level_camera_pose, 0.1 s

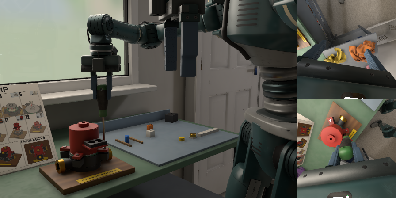R -142 142 884, 0 100 0, 100 0 -8, 31. L 47 28 467, 0 100 0, 13 0 -99, 110. Base. Camera 393, 0 17 99, 100 0 0
R465535471500600500600500492031 L512507367500600500513500401110 B500500500

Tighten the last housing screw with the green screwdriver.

R464536471500600500581500441022
